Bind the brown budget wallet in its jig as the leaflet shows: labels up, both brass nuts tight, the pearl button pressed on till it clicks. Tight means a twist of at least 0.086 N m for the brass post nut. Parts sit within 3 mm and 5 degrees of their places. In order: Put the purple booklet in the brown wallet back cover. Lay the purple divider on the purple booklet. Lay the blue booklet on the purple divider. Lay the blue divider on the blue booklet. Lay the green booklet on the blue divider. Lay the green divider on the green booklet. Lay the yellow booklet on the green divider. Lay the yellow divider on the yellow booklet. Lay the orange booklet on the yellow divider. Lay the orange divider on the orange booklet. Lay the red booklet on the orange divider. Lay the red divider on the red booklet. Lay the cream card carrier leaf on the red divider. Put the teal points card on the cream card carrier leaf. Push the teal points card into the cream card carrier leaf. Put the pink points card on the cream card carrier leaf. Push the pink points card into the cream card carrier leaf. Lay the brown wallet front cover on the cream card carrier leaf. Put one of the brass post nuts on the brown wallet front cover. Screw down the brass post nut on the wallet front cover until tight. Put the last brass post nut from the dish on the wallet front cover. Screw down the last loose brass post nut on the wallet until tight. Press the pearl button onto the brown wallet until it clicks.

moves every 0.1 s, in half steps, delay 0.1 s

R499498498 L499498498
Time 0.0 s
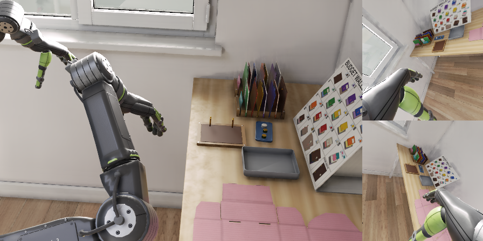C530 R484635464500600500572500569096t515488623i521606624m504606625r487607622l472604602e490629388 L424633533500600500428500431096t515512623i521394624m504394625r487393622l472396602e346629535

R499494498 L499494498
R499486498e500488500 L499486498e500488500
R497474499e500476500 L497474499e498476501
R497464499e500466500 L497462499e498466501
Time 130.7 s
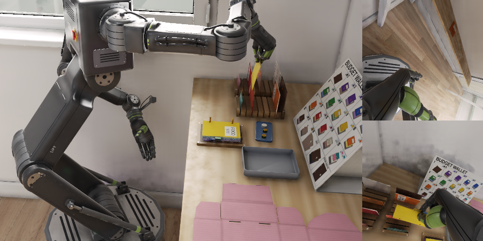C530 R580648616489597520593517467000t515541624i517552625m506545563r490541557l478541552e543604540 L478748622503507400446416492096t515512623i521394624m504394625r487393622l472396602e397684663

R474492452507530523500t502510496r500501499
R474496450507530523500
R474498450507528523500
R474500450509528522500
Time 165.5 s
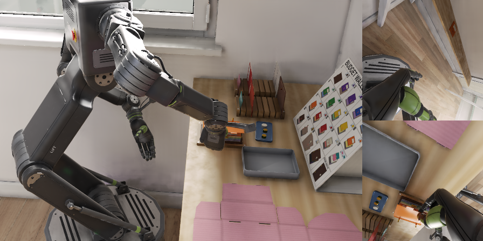C530 R545687555522526594484596478000t515541624i517553625m507545563r490543556l478542551e485604486 L478748621503507400445417492096t515512623i521394624m504394625r487393622l472396602e397684663

R501498534503500501500
R501498540
R502498542503500501500
R499498539
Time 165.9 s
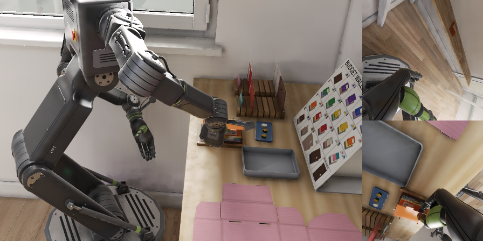C530 R545686561522524595483596479000t515541624i517553625m507545563r490543556l478542551e488605487 L478748621503507400445417492096t515512623i521394624m504394625r487393622l472396602e397684663

R501498534501500502500
R502498525
R500500515
R500504504
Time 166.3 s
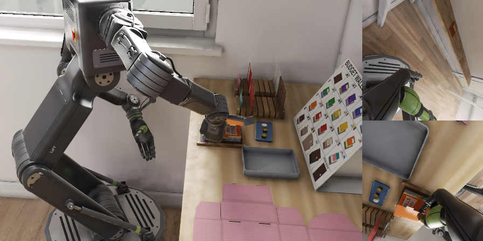C530 R545686568521524595482596480000t515541624i517553625m507545563r490543556l478542551e493606488 L478748621503507400445417492096t515512623i521394624m504394625r487393622l472396602e397684663

R501506502
R501506502
R499506503
R499506503
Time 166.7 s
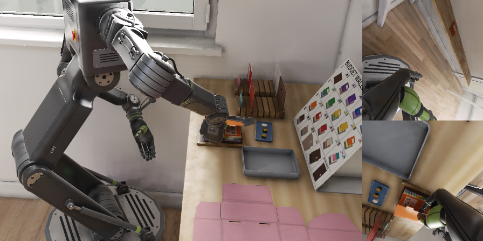C530 R545688568522524595482596480000t515541624i517553625m507545563r490543556l478542551e493606488 L478748621503507400445417492096t515512623i521394624m504394625r487393622l472396602e397684663

R499506503
R501508504
R501508504
R500506504
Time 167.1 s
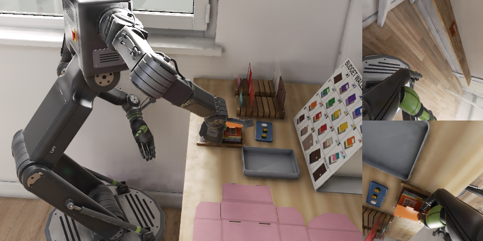C530 R545690568521524595482596480000t515541624i517553625m507545563r490543556l478542551e495607489 L478748621503507400445417492096t515512623i521394624m504394625r487393622l472396602e397684663

R500502504
hold
R501500504
hold
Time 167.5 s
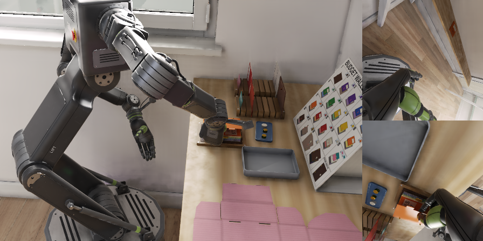C530 R545690568522524595482596480000t515541624i517553625m507545563r490543556l478542551e495607489 L478748621503507400445417492096t515512623i521394624m504394625r487393622l472396602e397684663

hold
hold
R500502504
R500506504
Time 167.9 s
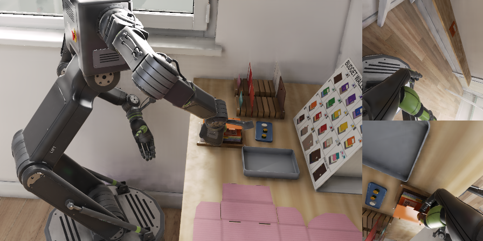C530 R545691568522524595482596480000t515541624i517553625m507545563r490543556l478542551e495607489 L478748621503507400445417492096t515512623i521394624m504394625r487393622l472396602e397684663

R501508504
R501508504
R500504504
hold
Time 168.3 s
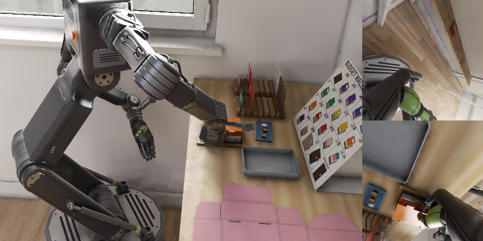C530 R545693568522524595482596480000t515541623i517553625m507545563r490543556l478542551e496608489 L478748621503507400445417492096t515512623i521394624m504394625r487393622l472396602e397684663

hold
R500498504494500500500t501505498i500495498
R500498504487500501500t499500500i500499500
R499496503477500503500t500498500i500502500
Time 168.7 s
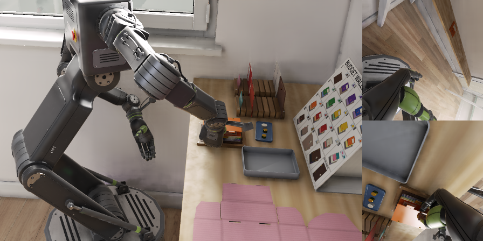C530 R545693568522526594482596477000t515541623i517553625m507545563r490543556l478542551e496608489 L478748621503507400445417492096t515512623i521394624m504394625r487393622l472396602e397684663

R500496500470500501500i500502500
R500496494464500502500
R500494489462502502500
R501486487463500500500
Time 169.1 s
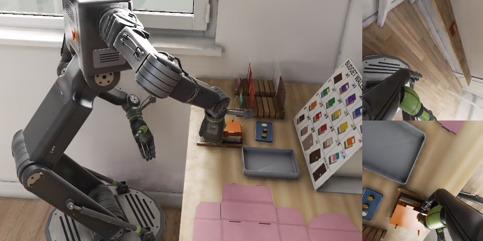C530 R545693567521547586480588456000t515539624i517555625m507545563r490543556l478542551e497607490 L478748622503507400445417492096t515512623i521394624m504394625r487393622l472396602e397684663

R503476486465498499500
R503460492468492496500i500501500m500500501r500500501l500500501
R507444506474484493500t500498500m500498504r500499502l500499503
R510432524478476489500t500498501i500502500m500499504r500498506l501497504
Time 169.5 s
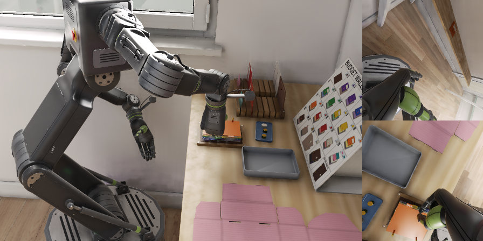C530 R545687564519566572485575436000t515539624i517556625m507545564r490543557l478542551e499607490 L478748621503507400445417492096t515512623i521394624m504394625r487393622l472396602e397684663

R515428542482472488500t500498501m500499507r500499504l500499504
R520434555486470486500i499501500l500499502
R522444566487468488500t500499500m499501504r500500502l500500502
R526452576486468486500m500500502
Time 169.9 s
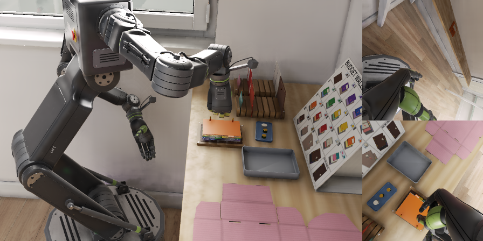C530 R549672574510575566509565425000t515537624i516557625m507544571r490541561l478539556e509610496 L478748621503507400445417492096t515512623i521394624m504394625r487393622l472396602e397684663

R528460581486468486500m500500502r500500502l501500502e580506559 Le500502500
R529468583486468486500m500500502r500500502
R530472585486468486500m500500502r500500502l500500502
R528478586488468486500r500500502l500500502
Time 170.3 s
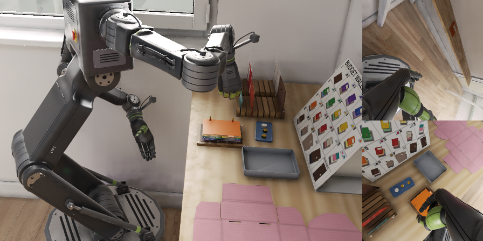C530 R555665589503580560531556423000t515536624i516557625m506544573r490541564l479539557e522611506 L478748621503507400446416492096t515512623i521394624m504394625r487393622l472396602e397684663

R528480586488468486500
R528486586486468486500r500499501
R529490588486468486500
R530492589488468486500
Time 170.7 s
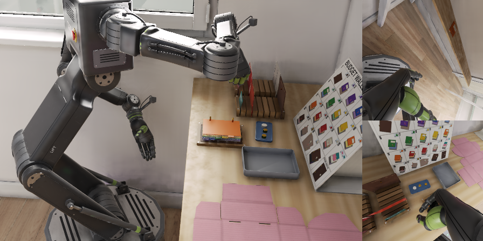C530 R561662607497586551554544429000t515536624i516557625m507544574r490541566l478539559e536611524 L478748621503507400446416492096t515512623i521394624m504394625r487393622l472396602e397684663

R527494588488468486500
R527496588488468486500
R527498588488470486500
R527502588487470484500
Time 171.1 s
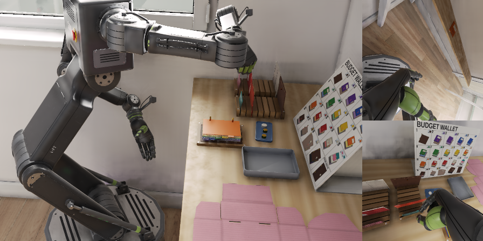C530 R568662626495591542574531440000t515536624i516557625m507544574r490540566l478539559e544610543 L478748622503507400446416492096t515512623i521394624m504394625r487393622l472396602e397684663

R526504586487468484500
R525506585488468486500
R525510585488468486500
R525514585488468486500
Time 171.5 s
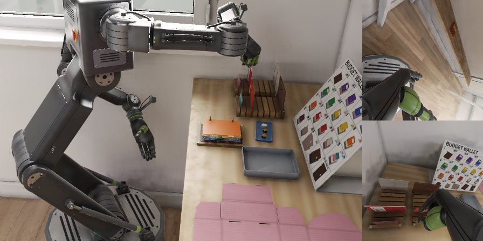C530 R574663644496595531589517458000t515536624i516557625m507544574r490540566l478539559e546610562 L478748622503507400446416492096t515512623i521394624m504394625r487393622l472396602e397684663

R527518584488468486500
R525520578488470486500
R521522569488474487500
R514520550494480490500
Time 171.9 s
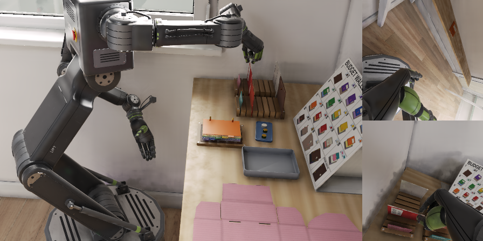C530 R580668662499598520598505479000t515536624i516557625m507544574r490540566l478539559e545610580 L478748622503507400446416493096t515512623i521394624m504394625r487393622l472396602e397684663

R508514531497486493500
R505508513
R501502502499498498500
hold
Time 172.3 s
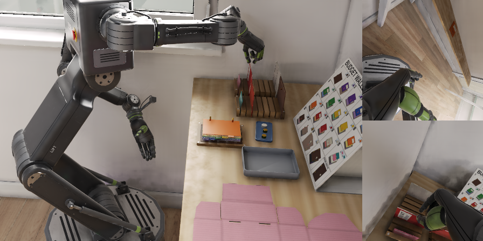C530 R582671668502599517599500487000t515536624i516557625m507544574r490540566l478539559e542612588 L478748622503507400446416493096t515512623i521394624m504394625r487393622l472396602e397684663

hold
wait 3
R498498494
hold
hold
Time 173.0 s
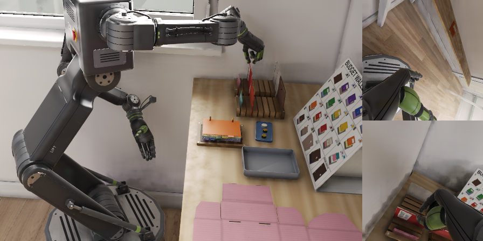C530 R582671667502599517599500487000t515536624i516557625m507544574r490540566l478539559e543612587 L478748622503507400446416493096t515512623i521394624m504394625r487393622l472396602e397684663

hold
R499506498
R499518498
R501526497
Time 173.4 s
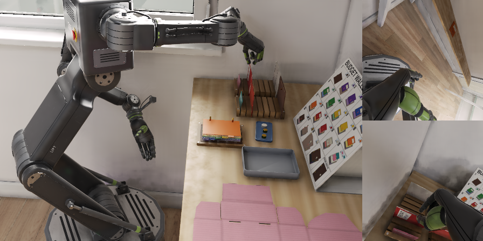C530 R582672667502599517599500487000t515536624i516557625m507544574r490540566l478539559e543612587 L478748622503507400446416493096t515512623i521394624m504394625r487393622l472396602e397684663

R500526500
R497524499
R496518500
R493512499
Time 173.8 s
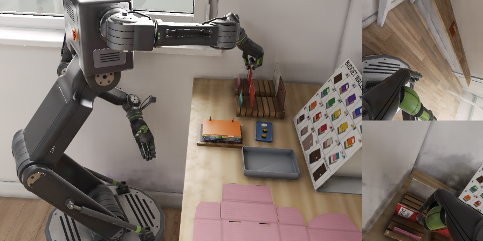C530 R582678667502599517599500487000t515536624i516557625m507544574r490540566l478539559e542615588 L478748622503507400446416493096t515512623i521394624m504394625r487393622l472396602e397684663

R493510499
hold
hold
hold
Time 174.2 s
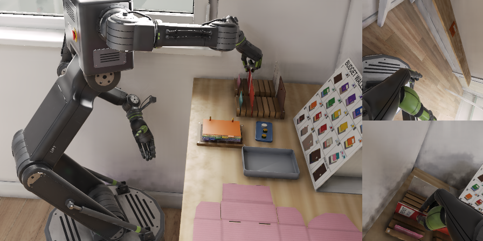C530 R582680667502599517599500487000t515536624i516557625m507544574r490540566l478539559e542617588 L478748622503507400446416493096t515512623i521394624m504394625r487393622l472396602e397684663

Rt500505500i501496500
hold
Ri501495500
Rt500501500i500498500
Rt501505498i501494498m500500499r500500499
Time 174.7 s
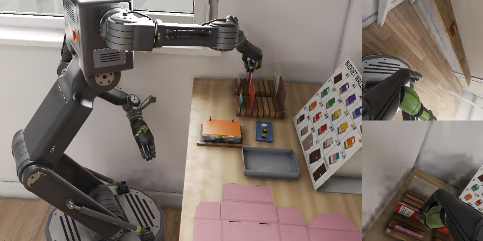C530 R582680667502599517599500487000t515539625i517555626m507544574r490540566l478539559e542617588 L478748622503507400446416493096t515512623i521394624m504394625r487393622l472396602e397684663

Rt501511496i501490496m500500497r500500497l500500497
Rt501513495i502488495l501500497
Rm500500497r500500497
Rt501513495i502488495m500500497r500500497l501501498
Rm500500497l501501498
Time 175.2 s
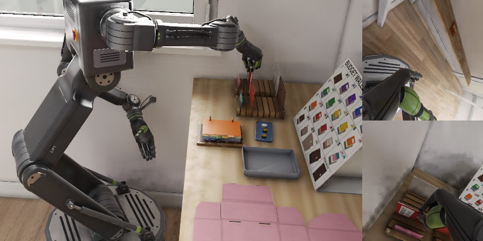C530 R582680667502599517599500487000t515540624i517553625m507544571r490540562l479539556e542617588 L478748622503507400446416493096t515512623i521394624m504394625r487393622l472396602e397684663

R499494498m500500497r500500497l500500498
R499488498m500500497r500500497l500500498
R497474499
R497460499t502512496m500500497r500501498l500501498
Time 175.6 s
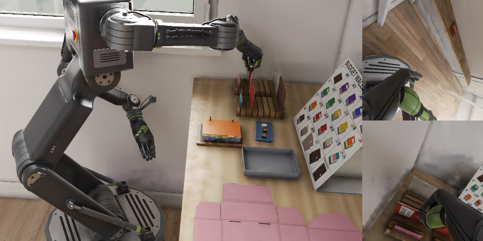C530 R582679667502599517599500487000t515541624i516554625m507544567r491540559l479540554e542616588 L478748622503507400446416493096t515512623i521394624m504394625r487393622l472396602e397684663

R497440499
R497424499m500500497r499501498l500501498
R497414493501502502500
R494414479500506504500
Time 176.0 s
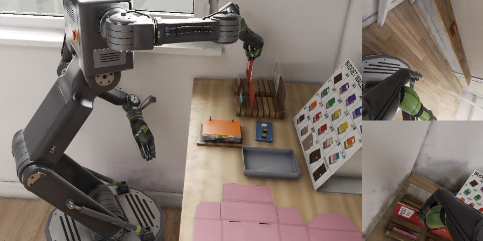C530 R581665667502599517599500487000t515540624i516553625m507544564r490541557l479541551e543610587 L478748622503507400446416493096t515512623i521394624m504394625r487393622l472396602e397684663

R488422464501510508500m500501499r500502499
R484440448502516514500
R484458438501522519500
R481472432503526523500
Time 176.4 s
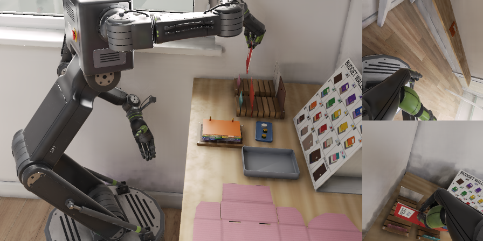C530 R578650657495598519596510475000t515540624i516553625m507545563r490543556l478541551e545600578 L478748622503507400446416493096t515512623i521394624m504394625r487393622l472396602e397684663

R479482427505528524500
R478488425506530526500
R478492425508530525500
R478496425508528525500
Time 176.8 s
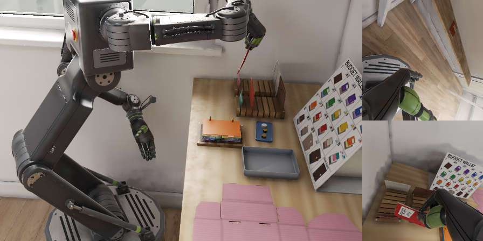C530 R574647644484595525587526458000t515540624i516553625m507545563r490543556l478541551e546600569 L478748622503507400446416493096t515512623i521394624m504394625r487393622l472396602e397684663

R478500423510528524500
R476504424512530523500
R476504425513530521500
R476504424513528521500
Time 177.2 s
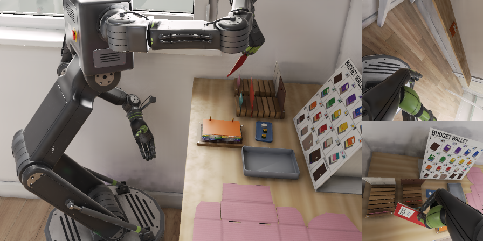C530 R569647628475589537571543444000t515540624i516553625m507545563r490543556l478541551e546603553 L478748622503507400446416492096t515512623i521394624m504394625r487393622l472396602e397684663

R476508424513528523500
R476508425515528520500
R476510425516528519500
R475512426518528519500
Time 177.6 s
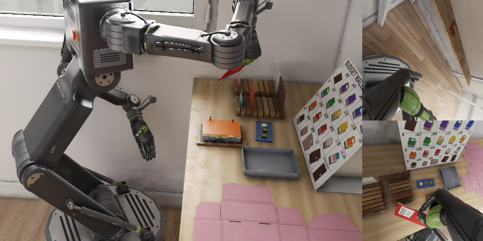C530 R563649610472579555547561436000t515540624i516553625m507545563r490543556l478541551e539608529 L478748622503507400446416492096t515512623i521394624m504394625r487393622l472396602e397684663

R475516426517528517500
R475516426519528514500
R475518428520528513500
R473520429520528513500
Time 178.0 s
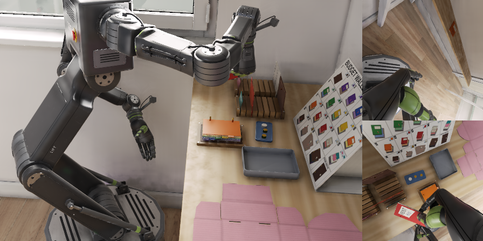C530 R559652596477568569529573438000t515540624i516553625m507545563r490543556l478541551e530610515 L478748621503507400446416492096t515512623i521394624m504394625r487393622l472396602e397684663

R474522431522528513500
R476524430522528511500
R476528430522528511500
R475530432523528508500
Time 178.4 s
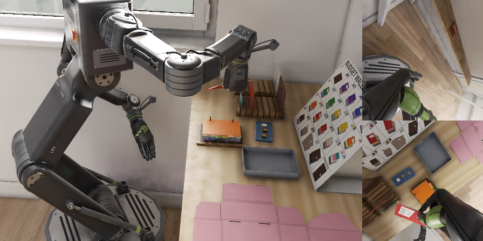C530 R553658579490552585507585448000t515540624i516553625m507545563r490543556l478541551e507609494 L478748621503507400445417492096t515512623i521394624m504394625r487393622l472396602e397684663

R476534436524530506500
R475540439524530506500e413478466
R476544441524528506500e424484477
R478550444523526504500e430486481
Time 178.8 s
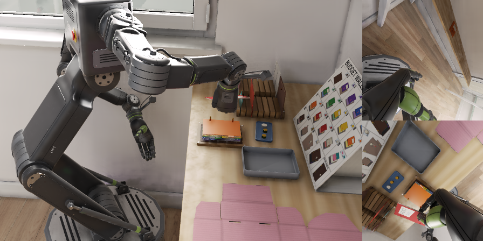C530 R549664567505538592495593462000t515540624i516553625m507545563r490543556l478541551e492605488 L478748621503507400445417492096t515512623i521394624m504394625r487393622l472396602e397684663

R482558449520524501500
R484566455515518500500
R488568464511512500500
R492562475504508500500
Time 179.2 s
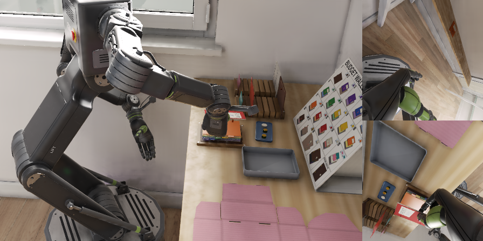C530 R545677556520524595489597477000t515540624i516553625m507545563r490543556l478541551e481603485 L478748621503507400445417492096t515512623i521394624m504394625r487393622l472396602e397684663

R497546488
R499526498
R499510503500500500500
R499502503
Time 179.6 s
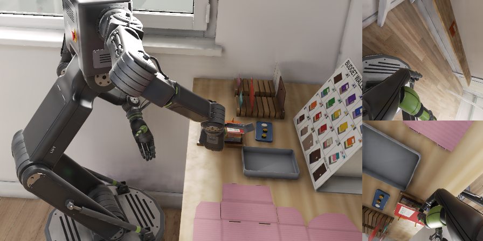C530 R545686554522523595489597479000t515540624i516553625m507545563r490543556l478541551e483604486 L478748621503507400445417492096t515512623i521394624m504394625r487393622l472396602e397684663

hold
hold
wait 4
R502500506
R503500507
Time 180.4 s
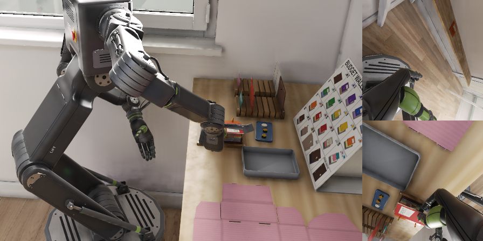C530 R544686554522523595489597479000t515540624i516553625m507545563r490543556l478541551e483604486 L478748621503507400445417492096t515512623i521394624m504394625r487393622l472396602e397684663

hold
hold
hold
R500498511
R500498522
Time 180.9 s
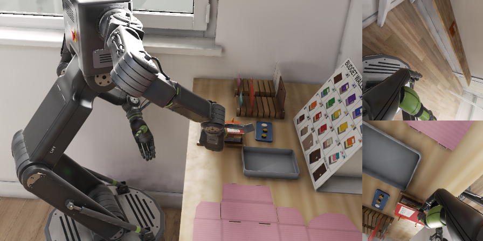C530 R545686554522523595489597479000t515540624i516553625m507545563r490543556l478541551e484605486 L478748621503507400445417492096t515512623i521394624m504394625r487393622l472396602e397684663

R500498532503502501500
R501498540
R501498545
R502498542502500499500
